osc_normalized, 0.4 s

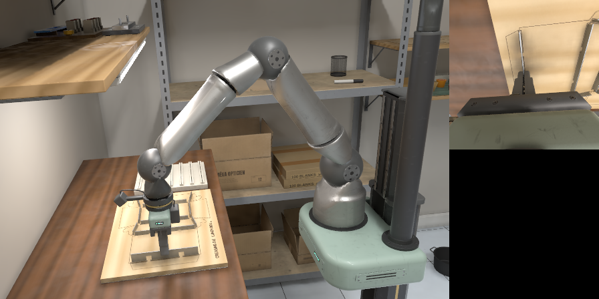R 536 134 943, 0 1 -100, 2 -100 -1, 2. Base. Camera 456 963 1515, -9 -93 -36, -99 12 -5

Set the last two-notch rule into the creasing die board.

[0.003, 0.001, -0.061, 0.000, 0.000, 0.000, 1.00, 0.000, 0.000, 0.000]
